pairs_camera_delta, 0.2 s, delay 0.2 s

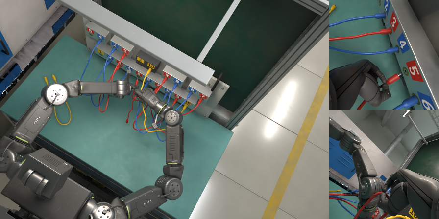R -124 -61 1541, -66 -20 72, -40 -72 -57, 0, tips 14 31 91, 16 45 91, 5 38 53, -8 36 47, -18 35 43. L -144 -112 1757, 69 4 72, 71 11 -69, 0, tips 15 -31 91, 16 -44 93, 5 -38 52, -9 -36 47, -18 -35 42. Base. Camera 1710, 13 -37 -92

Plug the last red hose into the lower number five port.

R: position x=+0 y=+0 z=+0 rotation rx=+0.0 ry=+0.1 rz=+0.0 thumb thumb_x=+3 thumb_y=+17 thumb_z=-11 index index_x=+3 index_y=-14 index_z=-9 middle middle_x=+0 middle_y=+0 middle_z=+0 ring ring_x=+0 ring_y=+0 ring_z=+0 little little_x=+0 little_y=+0 little_z=+0 | L: position x=-1 y=+0 z=+2 rotation rx=+0.5 ry=-0.2 rz=+0.0 thumb thumb_x=+1 thumb_y=-11 thumb_z=-6 index index_x=+2 index_y=+12 index_z=-8 middle middle_x=+0 middle_y=+0 middle_z=+1 ring ring_x=+0 ring_y=+0 ring_z=+0 little little_x=+0 little_y=+0 little_z=+0 | base forward=+0 left=+0 turn_left=+0.0
